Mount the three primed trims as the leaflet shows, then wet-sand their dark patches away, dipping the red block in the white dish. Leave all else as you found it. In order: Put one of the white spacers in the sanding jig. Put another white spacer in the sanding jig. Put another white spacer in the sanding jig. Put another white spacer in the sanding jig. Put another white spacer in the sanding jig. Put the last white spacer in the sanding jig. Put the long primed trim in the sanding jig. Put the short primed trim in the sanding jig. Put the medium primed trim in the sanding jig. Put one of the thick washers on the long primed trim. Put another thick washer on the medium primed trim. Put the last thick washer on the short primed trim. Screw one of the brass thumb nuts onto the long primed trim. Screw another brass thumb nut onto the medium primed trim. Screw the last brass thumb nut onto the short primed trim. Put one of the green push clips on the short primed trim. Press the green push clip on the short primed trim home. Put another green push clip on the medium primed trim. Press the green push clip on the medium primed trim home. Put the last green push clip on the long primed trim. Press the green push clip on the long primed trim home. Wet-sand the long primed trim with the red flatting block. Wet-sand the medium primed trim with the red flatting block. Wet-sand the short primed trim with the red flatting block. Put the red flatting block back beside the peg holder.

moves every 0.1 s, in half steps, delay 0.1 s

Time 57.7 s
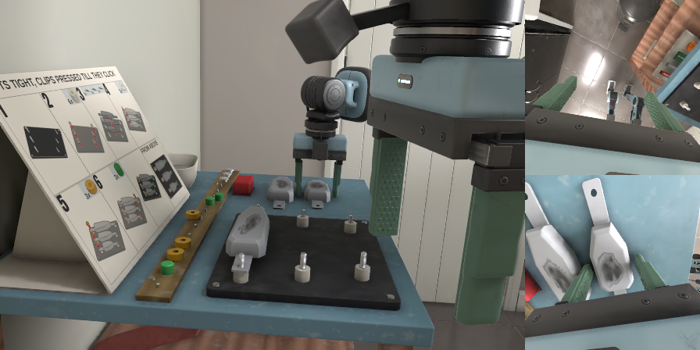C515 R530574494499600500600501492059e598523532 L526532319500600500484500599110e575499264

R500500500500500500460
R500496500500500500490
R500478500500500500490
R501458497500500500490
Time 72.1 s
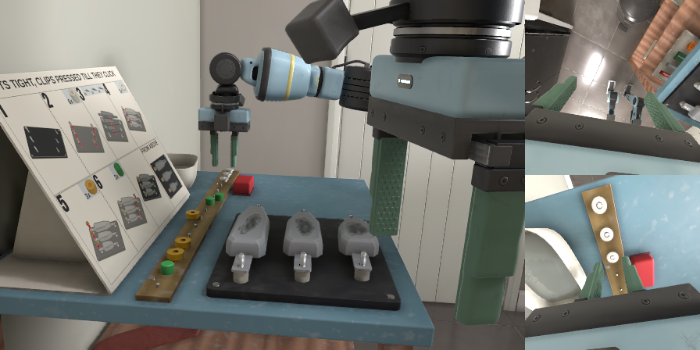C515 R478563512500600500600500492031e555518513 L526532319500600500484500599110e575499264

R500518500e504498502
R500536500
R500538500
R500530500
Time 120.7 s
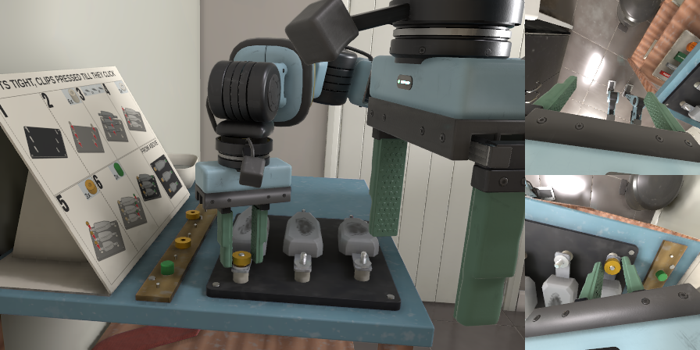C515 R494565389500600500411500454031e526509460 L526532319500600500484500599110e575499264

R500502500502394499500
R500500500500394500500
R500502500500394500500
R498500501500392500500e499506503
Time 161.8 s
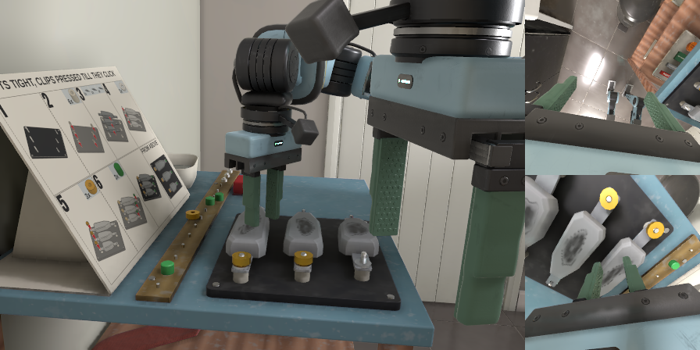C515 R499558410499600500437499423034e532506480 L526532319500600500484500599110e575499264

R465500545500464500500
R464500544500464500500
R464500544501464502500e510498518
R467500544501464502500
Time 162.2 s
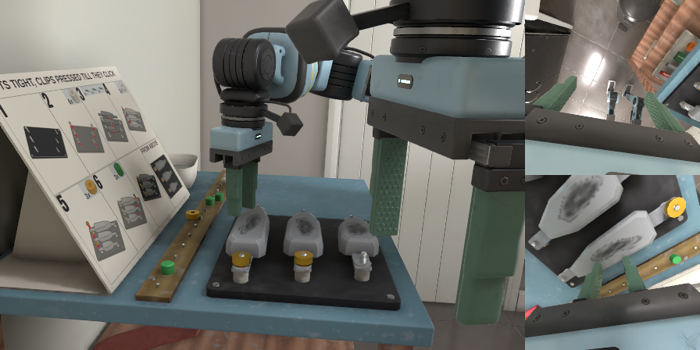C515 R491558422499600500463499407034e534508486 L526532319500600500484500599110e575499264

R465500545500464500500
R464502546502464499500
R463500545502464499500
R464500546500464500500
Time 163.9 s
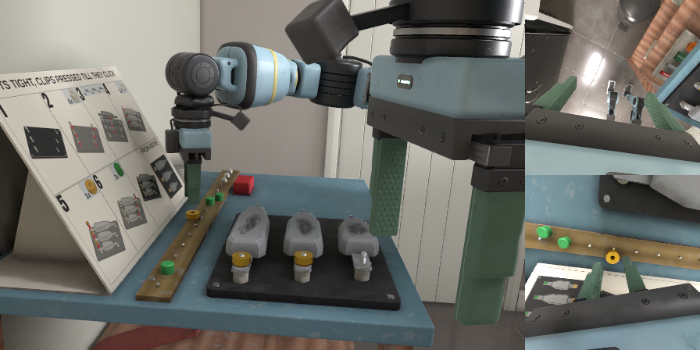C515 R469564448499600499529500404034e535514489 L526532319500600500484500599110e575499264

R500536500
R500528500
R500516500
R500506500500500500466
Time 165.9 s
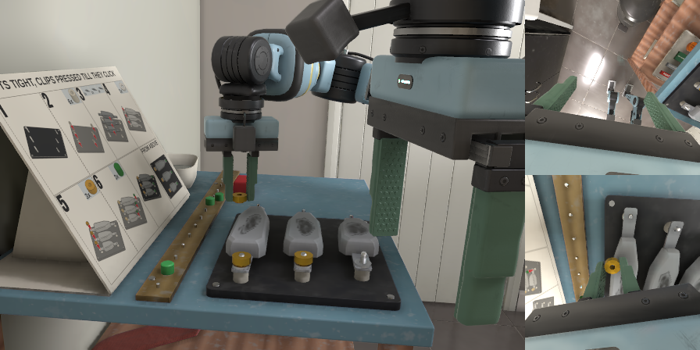C515 R494557428500600500592501539023e537511491 L526532319500600500484500599110e575499264

R553500454500392500500
R553502454499392498500e490498482
R553500457501394497500
R553498454500394500500
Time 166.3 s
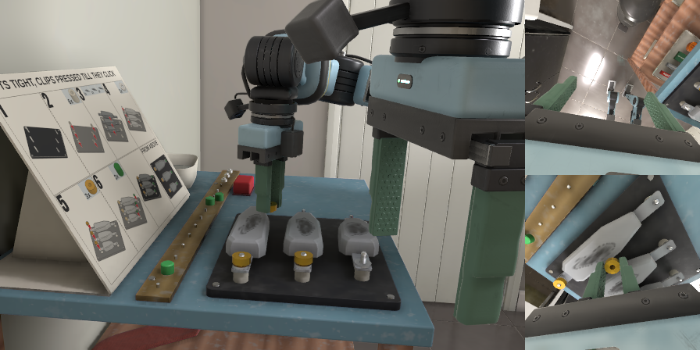C515 R506557418500600500534500594023e535512488 L526532319500600500484500599110e575498264

R555502453500394500500
R557500452500392500500e485502471
R558500451499392498500e486494468
R562500449501394497500
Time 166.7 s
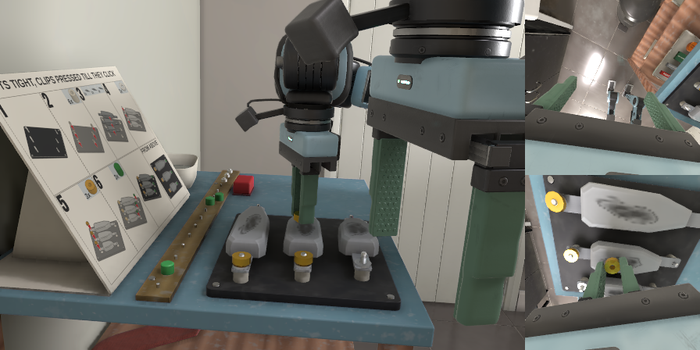C515 R516557409499600500464500593023e533513484 L526533319500600500484500599110e575499264

R567500445500396500500
R565504446500404500500
R548510460500434500500
R529516475499466498500e493502476
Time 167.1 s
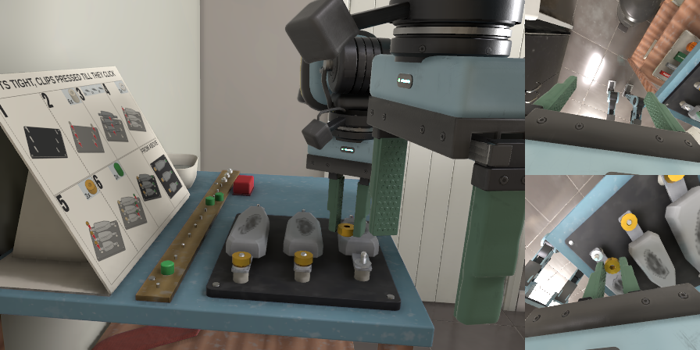C515 R532557396499600501406499535023e528514471 L526532319500600500484500599110e575499264

R512512489499488498500e498500489
hold
R500500500
hold
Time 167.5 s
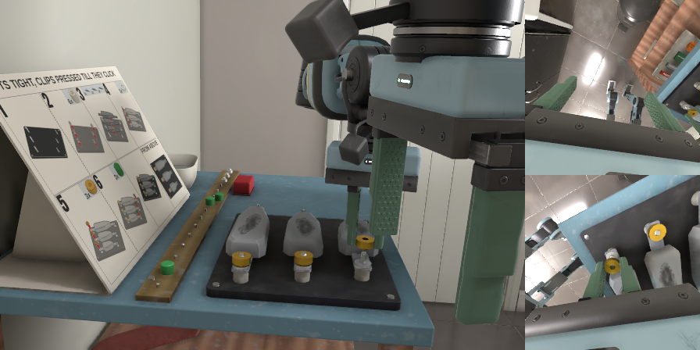C515 R534559394500600500404500527023e528514470 L526532319500600500484500599110e575499264

R500500500500498500500
R500506500500490500500
R500510500500480500500
R500512500500476500500
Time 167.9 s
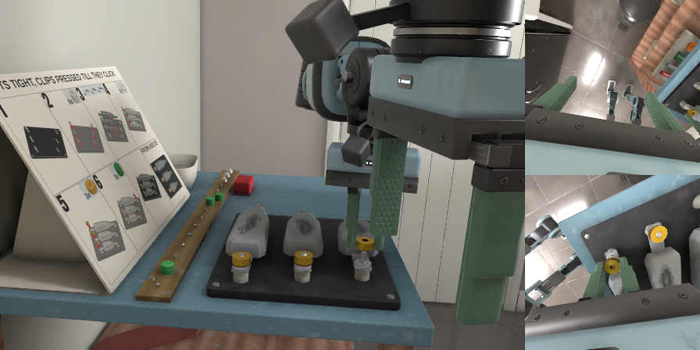C515 R534561394500600500402500519023e527515470 L526532319500600500484500599110e575499264

R500512500500474500500
R500514500500478500500
R500514500500486500500
R500510500500494500500
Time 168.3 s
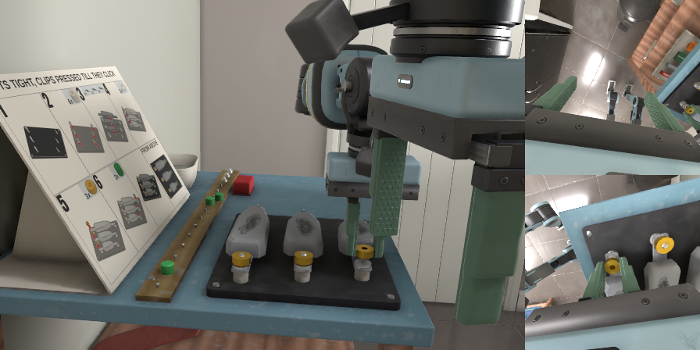C515 R534563394500600500400500504023e527517470 L526532319500600500484500599110e575499264

R500504500500504500500
R500504500500532500500
R500504500500564500500e501490502
R500504500500590500500
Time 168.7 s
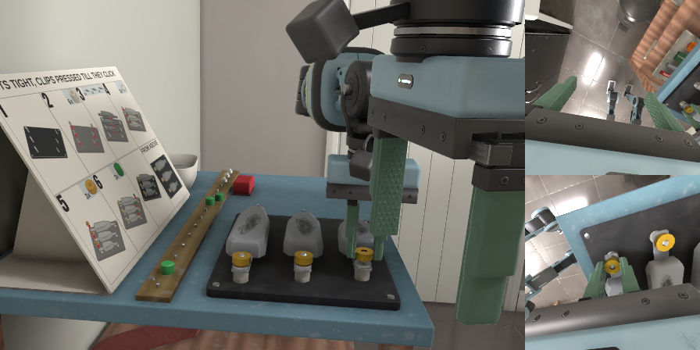C515 R534564394500600500402500519023e527517470 L526532319500600500484500599110e575499264

R500504500500606500500
R500504500500610500500e501492502
R500504500500612500500
R500504500500612500500
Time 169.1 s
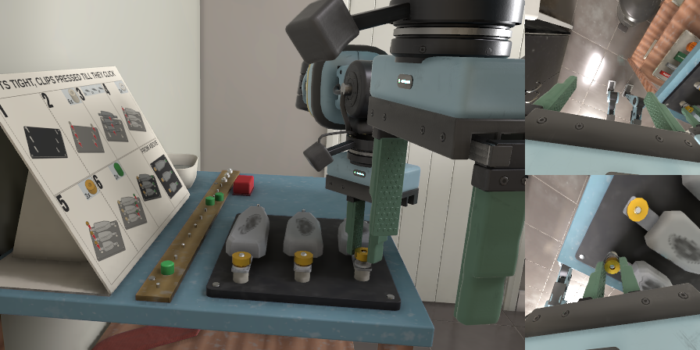C515 R534564394500600500452500588023e528515471 L526532319500600500484500599110e575499264

R500504500500612500500e502488499
R500504500500612500500
R500504500500612500500
R500504500500610500500e502490499
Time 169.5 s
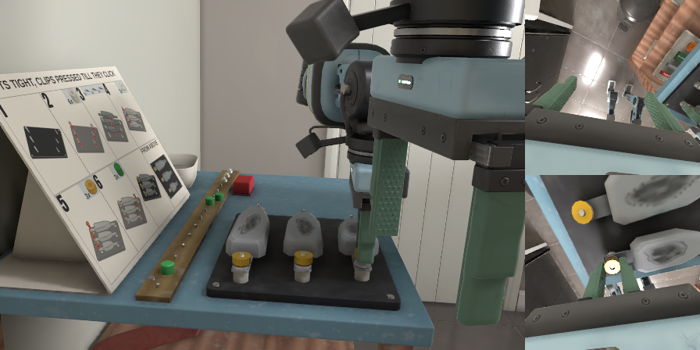C515 R534564394500600500523500597023e528513471 L526532319500600500484500599110e575499264

R500504500500612500500
R500504500500612500500e502486496
R500504500500612500500
R500504500500612500500
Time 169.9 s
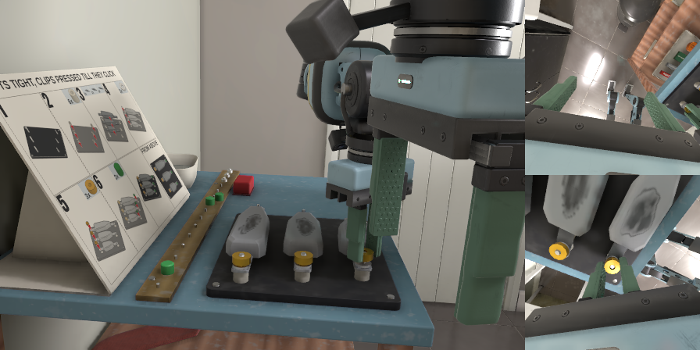C515 R534564394499600499592501540023e528510471 L526532319500600500484500599110e575499264

R498504501500612500500e500488500
R500504500500612500500
R500504500500610500500e503482498
R500504500500610500500
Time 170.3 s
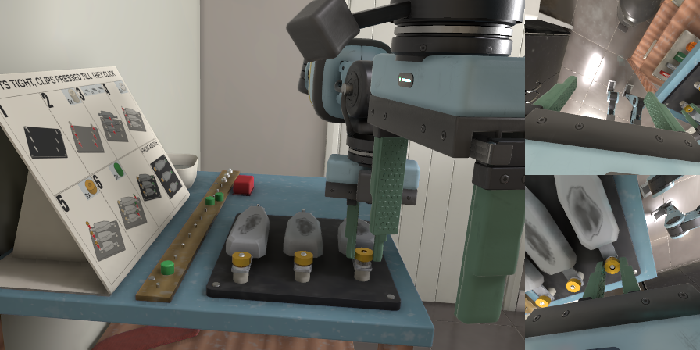C515 R534564394499600499591501459023e529507471 L526532319500600500484500599110e575499264

R500504500500612500500
R498504501500612500500e503484498
R500504500500612500500
R500504500500610500500
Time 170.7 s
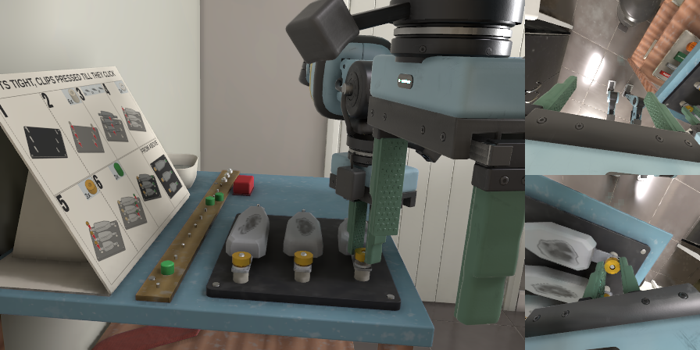C515 R534564394499600500541500409023e529504471 L526532319500600500484500599110e575499264

R500504500500610500500e503484498
R500504500500612500500
R500504500500612500500
R500504500500610500500e503486498
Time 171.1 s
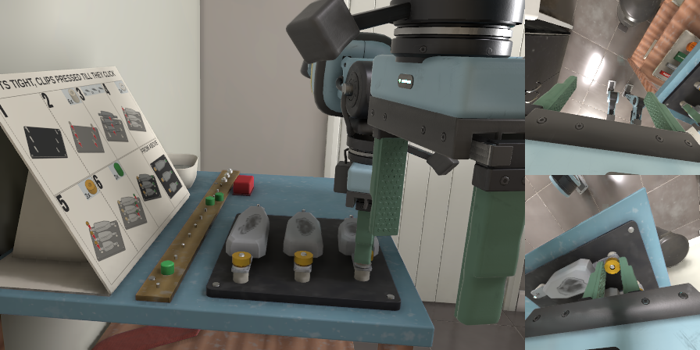C515 R534564394499600500451500413023e530501470 L526532319500600500484500599110e575499264

R500504500500606500500
R500504500500588500500
R500504500500564500500e503486498
R500504500500534500500
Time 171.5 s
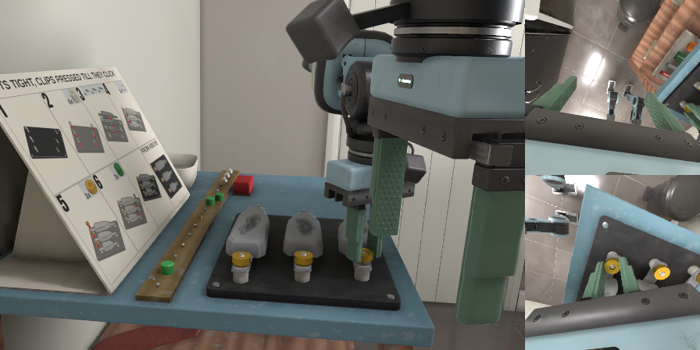C515 R534564394499600500408500460023e531497470 L526532319500600500484500599110e575499264

hold
hold
hold
R498504501500502500510
R498504501500502500508
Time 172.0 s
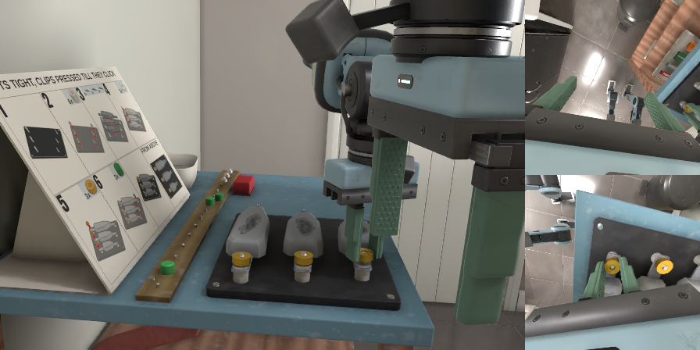C515 R534564394499600500407499464023e531497470 L526532319500600500484500599110e575499264

R500502500500500500500
hold
R500500500500494500500
R500500500500466500500
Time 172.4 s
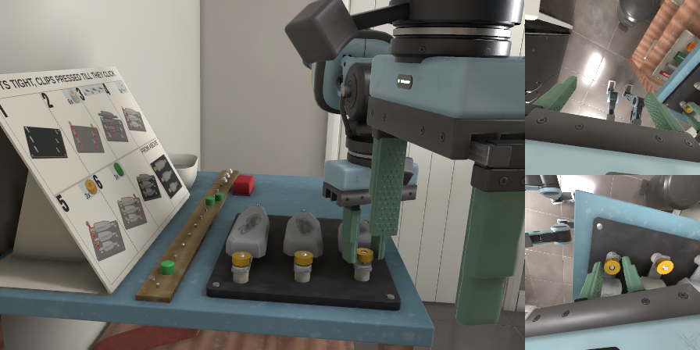C515 R534564394499600500407500464031e531497470 L526532319500600500484500599110e575499264

R500500500500436500500
R500500500500412500500
R500500500500398500500e497514502
R500500500500392500500
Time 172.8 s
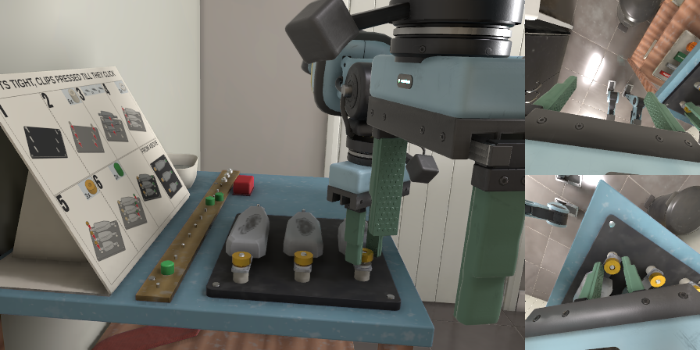C515 R534565394499600500437500422031e530501470 L526532319500600500484500599110e575499264

R500500500500392500500
R500500500500392500500e497516502
R500500500500392500500
R500500500502392499500e497512502
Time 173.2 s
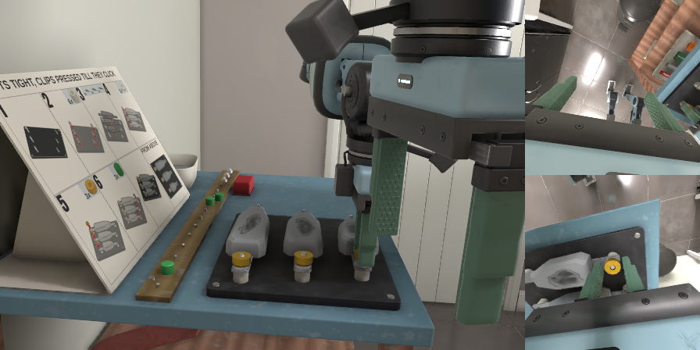C515 R534564394499600500514500401031e529504471 L526532319500600500484500599110e575499264

R500500500500392500500
R500500500500392500500e497514499
R500502500500392500500
R499500498500392500500e498508501
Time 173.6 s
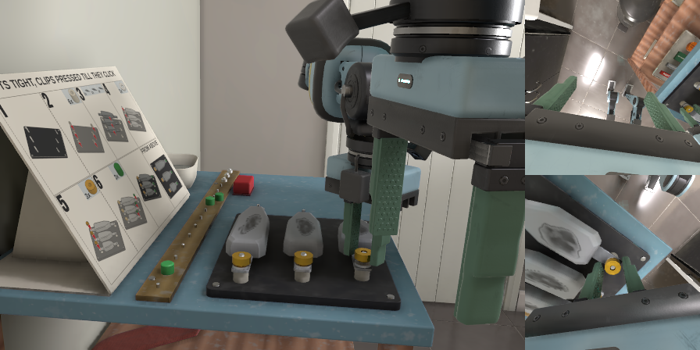C515 R534564394499600500576500435031e529507471 L526532319500600500484500599110e575499264

R500500500500390500500
R500500500500390500500
R500500500500392500500e498512497
R500500500500392500500
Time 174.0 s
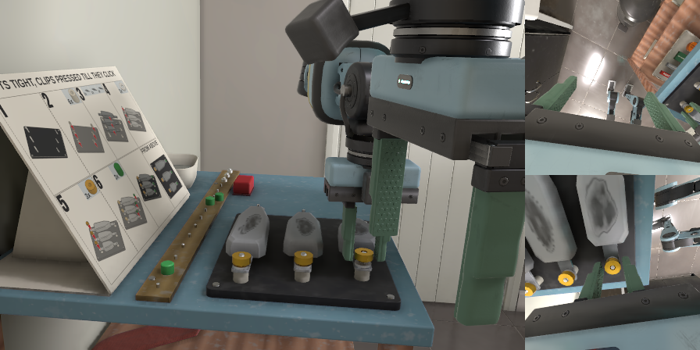C515 R534564394500600499599500512031e528510471 L526532319500600500484500599110e575499264

R500500500500392500500
R500500500500392500500e499506498
R500500500500392500500
R502500499500392500500
